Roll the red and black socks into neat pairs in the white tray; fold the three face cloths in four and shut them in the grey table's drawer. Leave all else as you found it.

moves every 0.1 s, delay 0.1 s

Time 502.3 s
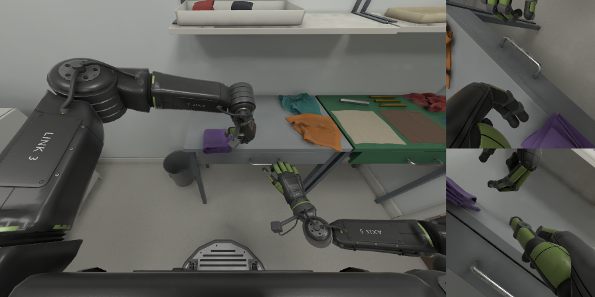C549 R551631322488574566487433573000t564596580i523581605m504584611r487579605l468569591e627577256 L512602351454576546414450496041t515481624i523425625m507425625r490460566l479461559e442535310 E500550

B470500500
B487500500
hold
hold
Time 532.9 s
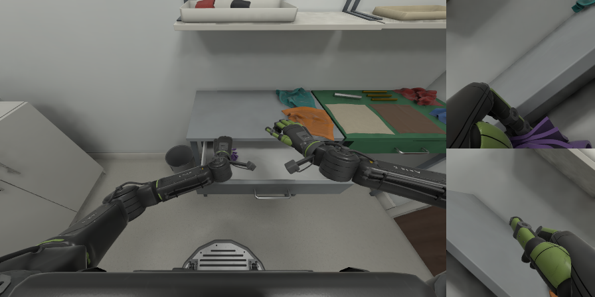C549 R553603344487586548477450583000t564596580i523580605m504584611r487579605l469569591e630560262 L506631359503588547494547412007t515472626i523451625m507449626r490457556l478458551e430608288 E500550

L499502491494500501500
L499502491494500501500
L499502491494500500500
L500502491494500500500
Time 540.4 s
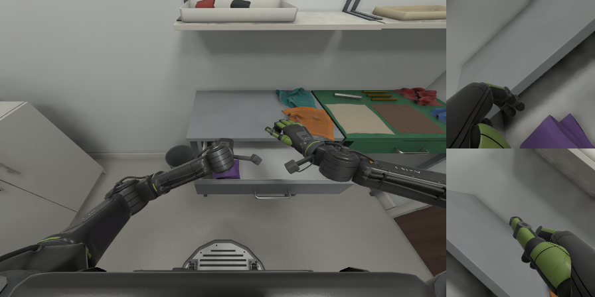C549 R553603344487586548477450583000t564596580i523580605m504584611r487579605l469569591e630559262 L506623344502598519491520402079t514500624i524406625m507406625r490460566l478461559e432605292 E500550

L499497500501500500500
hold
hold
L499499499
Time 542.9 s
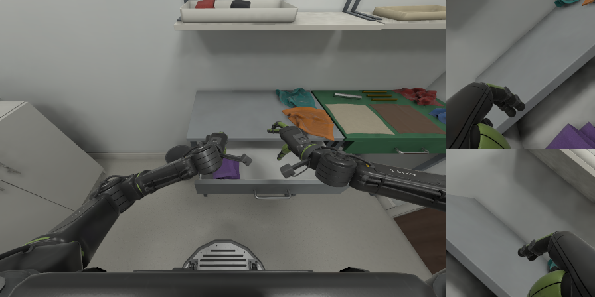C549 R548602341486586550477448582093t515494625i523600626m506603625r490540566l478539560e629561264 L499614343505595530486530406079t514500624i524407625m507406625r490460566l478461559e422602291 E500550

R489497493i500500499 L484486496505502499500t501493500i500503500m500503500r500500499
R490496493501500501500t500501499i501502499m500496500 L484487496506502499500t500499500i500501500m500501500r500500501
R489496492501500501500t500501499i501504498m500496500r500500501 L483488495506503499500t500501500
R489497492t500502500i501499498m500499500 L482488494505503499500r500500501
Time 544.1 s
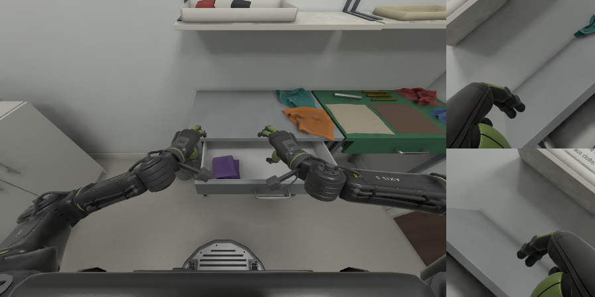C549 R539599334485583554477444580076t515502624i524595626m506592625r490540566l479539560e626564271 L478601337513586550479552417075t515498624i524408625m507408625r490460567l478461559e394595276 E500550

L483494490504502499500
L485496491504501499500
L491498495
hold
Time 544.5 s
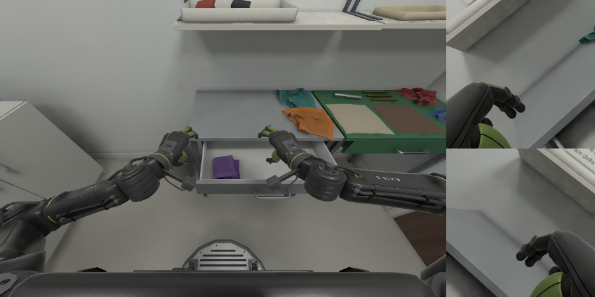C549 R539599334485583554477444580074t515502624i524591626m506592625r490540566l479539560e627564271 L472599334515583554478556420074t515498624i524409625m507409625r490460567l478461559e387592269 E500550

L500499500
hold
hold
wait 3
L500500500 B500499500
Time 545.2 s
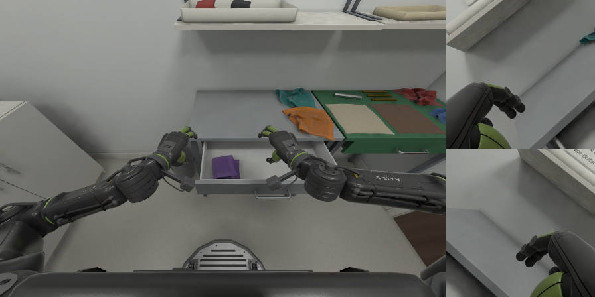C549 R539599334485583554477444580074t515502624i524591626m506592625r490540566l479539560e626564271 L472599334515583554478556420074t515498624i524409625m507409625r490460567l478461559e387591269 E500550

B501494500
B504485500
B506474500
B508464500
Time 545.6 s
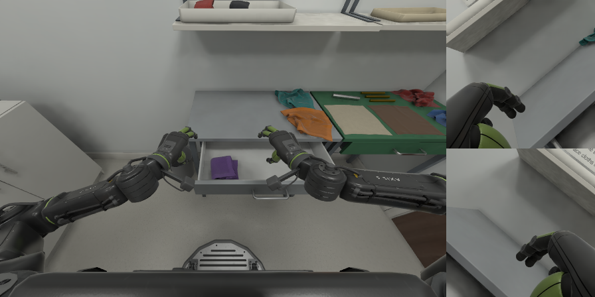C549 R540599335485583554477444580074t515502624i524591626m506592625r490540566l479539560e628564271 L473599334516583554478556420074t515498624i524409625m507409625r490460567l478461559e389592269 E500550

B510456501
B512449501
B513444501
B513440500
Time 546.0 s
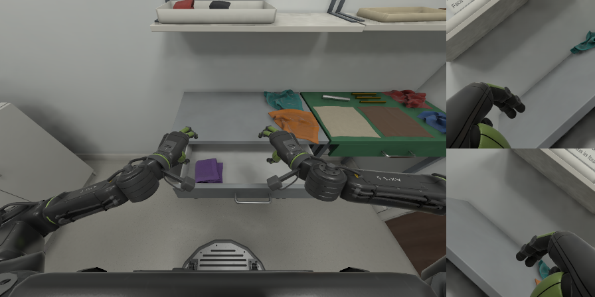C549 R539599334485583554477444580074t515502624i524591626m506592625r490540566l479539560e623564270 L472599334515583554478556420074t515498624i524409625m507409625r490460567l478461559e384592268 E500550

L500499500 B514437500
B515434501
B515435501
B515436501
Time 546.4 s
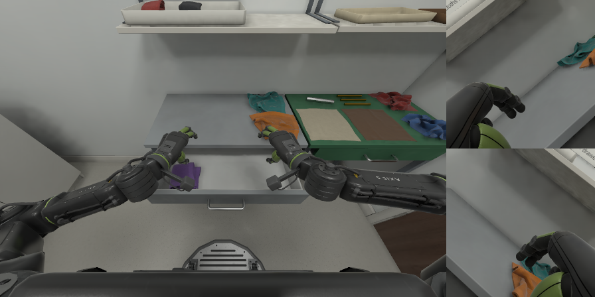C549 R539599334485583554477444580074t515502624i524591626m506592625r490540566l479539560e626564271 L472599334515583554478556420074t515498624i524409625m507409625r490460567l478461559e387592269 E500550

B514439500
B513443500
B511450500
B509457501
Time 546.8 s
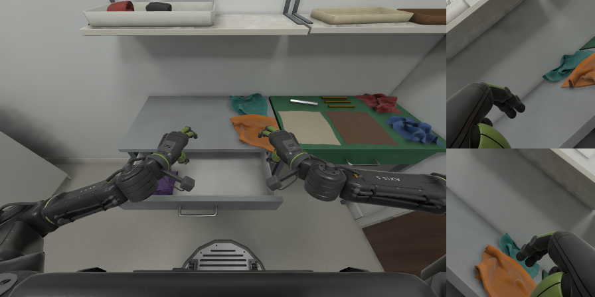C550 R539599334485583554477444580074t515502624i524591626m506592625r490540566l479539560e625564270 L472599334515583554478556420074t515498624i524409625m507409625r490460567l478461559e386592268 E500550

B508465501
B506474500
B504483500
hold
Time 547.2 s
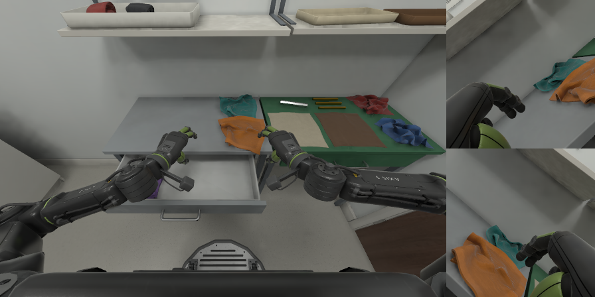C550 R538599334485583554477444580074t515502624i524591626m506592625r490540566l479539560e625564271 L472599334515583554478556420074t515498624i524409625m507409625r490460567l478461559e385591268 E500550

hold
hold
hold
hold
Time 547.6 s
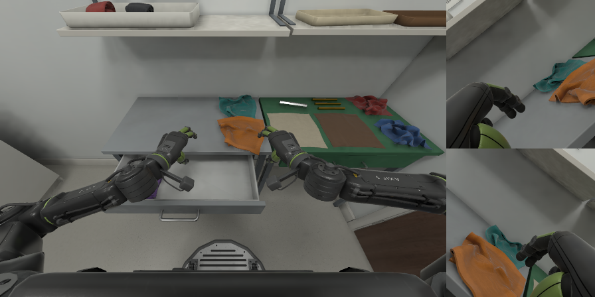C549 R539599334485583554477444580074t515502624i524591626m506592625r490540566l479539560e627564271 L472599334515583554478556420074t515498624i524409625m507409625r490460567l478461559e387592269 E500550

hold
hold
hold
R499499499
hold
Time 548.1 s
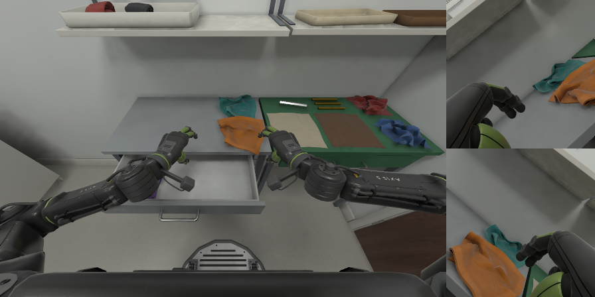C549 R539599334485583554477444580074t515502624i524591626m506592625r490540566l479539560e626564271 L472599334515583554478556420074t515498624i524409625m507409625r490460567l478461559e387592269 E500550

R500500500 L500499500
R500502503501502500500 L502499503
R499505507502503501500 L505499507
R499508509502504501500 L506499509m500501500
R499509508502504501500 L506499510
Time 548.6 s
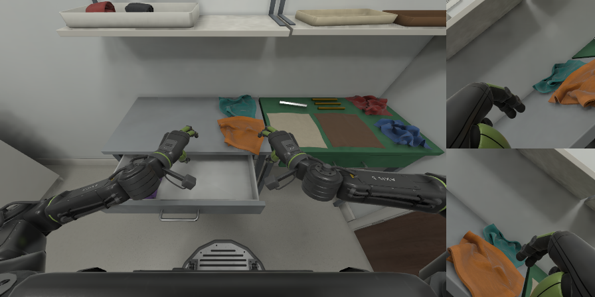C549 R539601337486582556480443579074t515502624i524591626m506592625r490540566l479539560e625567273 L474599336515583554478556420074t515498624i524409625m507409625r490460567l478461559e389593271 E500550

R499508508503504500500 L505500510
R499507508503504500500i500501500 L505500509
R499508508503504501500t500505500i500499500m500498500r500500499l500500499 L505499509t500495500i500502500m500502500r500500499
R498508507502504501500t500501500m500499500r499500500 L506499509t500498500i500501500m500501500
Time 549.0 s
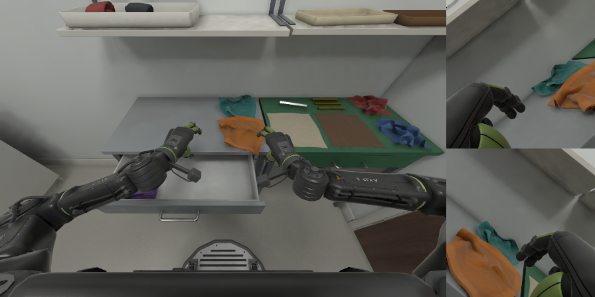C549 R539605340489580559485440578074t515502624i524592626m506592625r490540566l479539560e622571276 L476599340515583554478556420073t515498624i524409625m507409625r490460567l478461559e392594274 E500550

R498508507502504500500i500499500r499500500 L506499509t500496500i500502500m500503500
R499508506502504500500r500500501l501500500 L505499509501500500500t500501500i500501500m499500500
R499509506502503500500 L505499509i500501500
R499510505502503500500i500501500r501500500 L506499509t500501500m500499500
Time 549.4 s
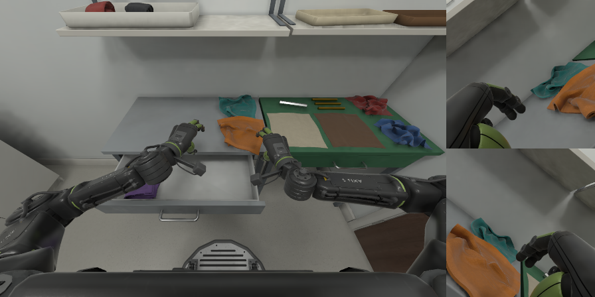C549 R538609344492578562490437577072t515503624i524591626m506590625r490540566l479539559e619575278 L478599345515583554478556420069t515495625i524411625m506411625r490460566l478461559e395595277 E500550

R499510505502503500500i500499500 L506499509
R499510505502503501500i500501500e494506505 L505500509
R499511504t500505500i500498500m500498500r500500499 L505500509m500501500
R499510503501502500500t500501500m500499500r499500500 L506499509
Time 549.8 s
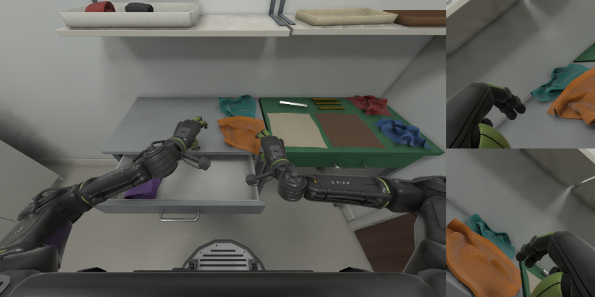C549 R538614346494576565493435576072t515503624i524591626m506590625r491540566l479539559e616579280 L481600349515583554478556420069t515495625i524411625m506411625r490460566l478461559e398596280 E500550

R499511502501503500500t500504500m500498500 L506499509
R499511502502503500500t500499500i500501500m500499500 L506499509
R500511502i500499500 L505499508t500495500i500502500m500502500
R499511502501501500500t499500500i500498500m500498500 L505500508501499500500t500499500i500501500m500501500e506499507
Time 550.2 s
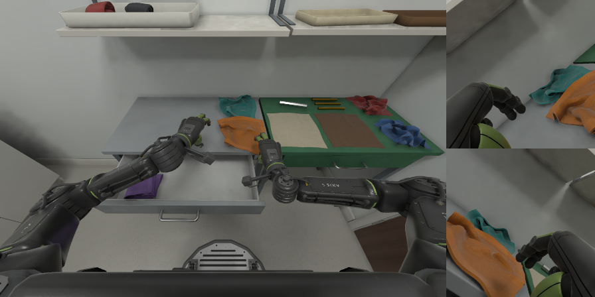C550 R538620348496575566496434575068t515506625i524590626m506589625r490540566l479539559e614583281 L484600354515583554478556420068t515495625i524411625m506412625r490460566l478461559e401596283 E500550

R499510503501502500500t500505500i500499500 L505500509t500496500i500502500m500502500
R499509505t500502500i500498500m500498500 L505499510t500501500i500501500m500499500
R499506508t500503500m500498500 L505499509i500501500m500499500
R499504510i500498500m500497500 L506499508t500501500m500501500
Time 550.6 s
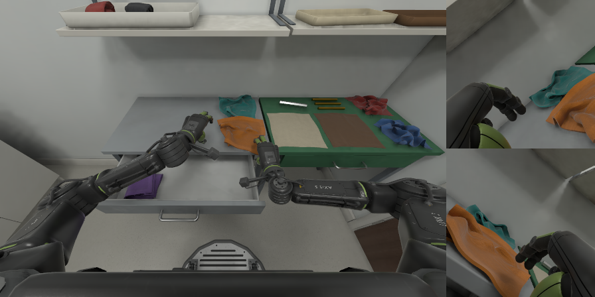C550 R537624350498574567497433574064t515508625i523588626m506587625r490540566l479539559e611585281 L486600358514582555478557421065t515492625i524413625m506413625r490460566l478461559e404596286 E500550

R500503511t500503500i500499500m500499500 L505500509m500501500
R500502510t500508500i500497500m500496500r500501498l500500499e496497506 L506500509
R500501507t500502500i500496500r501500500l500500501 L505500509
R500499504t500503500i500496500m500495500 L505500509
